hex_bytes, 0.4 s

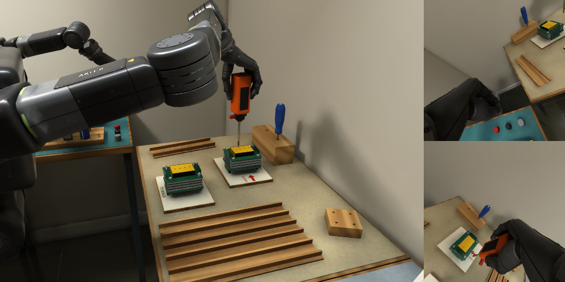R 73 256 861, 0 100 -1, 89 1 45, 36, tips 15 21 124, 22 72 125, 4 72 125, -13 72 122, -28 68 109. L -342 326 1143, 1 100 0, -89 0 -46, 0, tips 14 -41 125, 21 -51 126, 4 -52 125, -13 -51 122, -27 -53 109. Base. Camera 529, 0 42 91, 100 0 0

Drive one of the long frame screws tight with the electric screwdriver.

7F27E97F57FB805800C7C80080080080080080080080080080080080080080080080E8157F48067FC800FFF8008008008008008008008008008008008008008008006427055FD
